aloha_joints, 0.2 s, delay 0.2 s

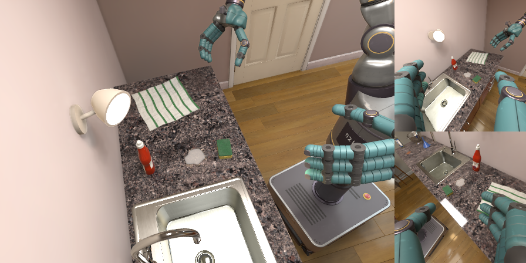R joints 56 15 -1 105 45 61 -29, 540 -559 315, 56 51 -65, 58 -81 -13, 132, tips 0 -88 232, 37 72 234, 0 72 234, -37 72 234. L joints 5 -3 -9 131 70 50 -46, 591 94 540, 51 -79 -34, -86 -48 -18, 202, tips 0 120 232, 37 -117 234, 0 -117 234, -37 -117 234. Torso joints 228. Camera 1038 306 1098, -22 -55 -81, -90 44 -5
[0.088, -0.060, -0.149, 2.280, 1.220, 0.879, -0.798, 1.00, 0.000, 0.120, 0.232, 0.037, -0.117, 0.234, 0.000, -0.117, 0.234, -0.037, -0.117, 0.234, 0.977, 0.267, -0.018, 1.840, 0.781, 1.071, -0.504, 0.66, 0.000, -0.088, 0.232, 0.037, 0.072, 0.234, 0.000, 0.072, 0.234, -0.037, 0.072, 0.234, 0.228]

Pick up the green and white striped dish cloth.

[0.089, -0.059, -0.150, 2.278, 1.218, 0.882, -0.797, 1.00, 0.000, 0.120, 0.232, 0.037, -0.117, 0.234, 0.000, -0.117, 0.234, -0.037, -0.117, 0.234, 0.820, 0.398, -0.090, 1.750, 0.610, 0.877, -0.128, 0.49, 0.000, -0.071, 0.232, 0.037, 0.053, 0.234, 0.000, 0.053, 0.234, -0.037, 0.053, 0.234, 0.228]
